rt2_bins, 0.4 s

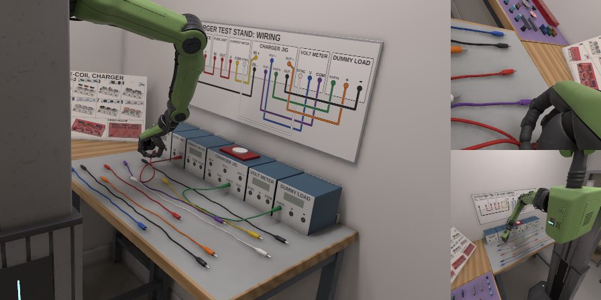R 236 -539 51, 6 -16 -98, 87 50 -3, 0, tips 17 36 106, 22 49 108, 6 45 65, -10 43 57. Base. Camera -907 161 536, 70 -64 -31, -65 -76 11

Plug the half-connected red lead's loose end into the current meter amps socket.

0 123 150 99 106 106 125 255 128 128 128 128 128 128 128 128 128 128 127 129 128 128 128
